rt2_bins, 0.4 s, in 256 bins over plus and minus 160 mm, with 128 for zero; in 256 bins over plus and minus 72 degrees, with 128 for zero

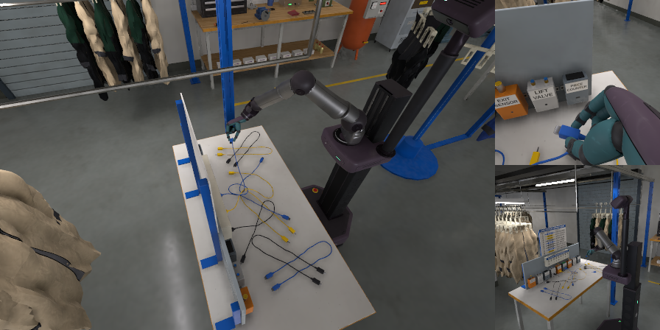R 606 -261 170, 32 54 -77, 86 -51 0, 4, tips 15 33 124, 16 59 125, 7 45 63, -10 43 56, -22 42 51. Base. Camera 863 679 1087, -23 -61 -76, -94 34 1

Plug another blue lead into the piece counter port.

0 173 110 93 128 128 69 255 128 128 128 128 128 128 128 128 128 128 128 128 128 128 128 128 128 128
